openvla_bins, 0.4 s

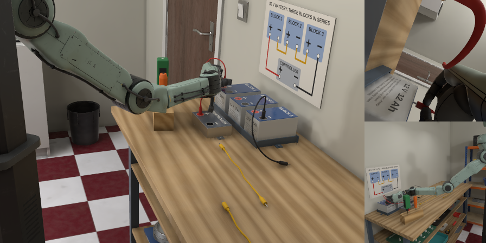R 169 -165 1759, 71 -3 71, -66 -39 64, 0, tips 21 44 129, 24 67 132, 8 55 76, -14 52 67. Base. Camera 1530, 4 -91 -40

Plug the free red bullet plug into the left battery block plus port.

128 139 131 128 128 128 1 128 130 126 128 126 126 128 128 128 128 128 128 128 128 128
